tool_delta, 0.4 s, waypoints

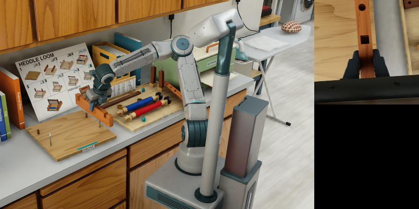R -248 906 1633, -26 91 31, 76 0 65, 22. Base. Camera 1017, 2 47 88, 100 -5 0

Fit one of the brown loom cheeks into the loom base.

R497500501500500500479 B500500499
